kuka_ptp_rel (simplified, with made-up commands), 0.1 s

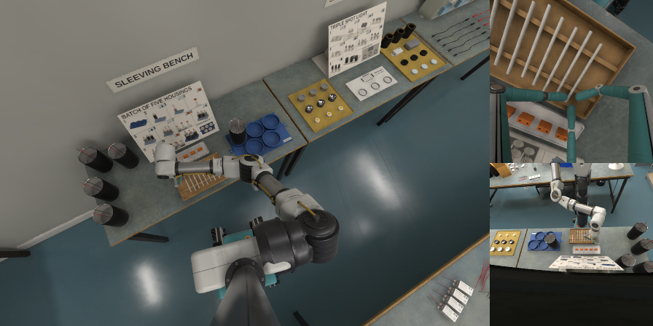R joints 52 -8 -83 73 50 -90 -25, 477 217 3, 0 0 -100, -24 97 0, 17, tips 0 -15 168, 13 8 168, -13 8 168. Torso joints 438. Base. Camera 36 -15 1157, 35 -9 -93, -24 -97 0

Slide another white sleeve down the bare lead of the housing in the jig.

PTP_REL {A1 -0.13, A2 -0.06, A3 -0.14, A4 -0.41, A5 -0.10, A6 0.36, A7 -0.18}
GRIP(16.8)
